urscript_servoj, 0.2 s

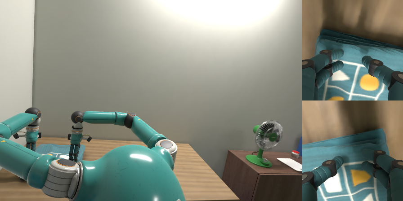R joints 128 31 -78 82 101 -91 -69, 498 65 98, 0 0 -100, -85 53 0, 29, tips 0 -24 145, 12 23 147, -12 23 147. L joints 111 68 -68 82 -84 97 25, 594 266 98, 0 0 -100, 97 -24 0, 29, tips 0 24 145, 12 -22 146, -12 -23 147. Torso joints 357. Base. Camera -525 395 669, 77 -61 -18, -60 -79 14
servoj([2.2349, 0.5427, -1.3604, 1.4239, 1.7660, -1.5864, -1.2088]) # right
rq_move(195) # right
set_thumb([0.000, -0.024, 0.145]) # right
set_index([0.012, 0.023, 0.147]) # right
set_middle([-0.012, 0.023, 0.147]) # right
servoj([1.9450, 1.1917, -1.1851, 1.4231, -1.4744, 1.6915, 0.4426]) # left
rq_move(195) # left
set_thumb([0.000, 0.024, 0.145]) # left
set_index([0.012, -0.022, 0.146]) # left
set_middle([-0.012, -0.023, 0.147]) # left
set_torso([0.357])
set_base([0.000, 0.000, 0.0000])

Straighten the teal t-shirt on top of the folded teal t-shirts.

servoj([2.2170, 0.5432, -1.3646, 1.4327, 1.7551, -1.5756, -1.2105]) # right
servoj([1.9272, 1.1923, -1.1878, 1.4294, -1.4819, 1.6741, 0.4351]) # left
rq_move(194) # left
set_index([0.012, -0.023, 0.147]) # left
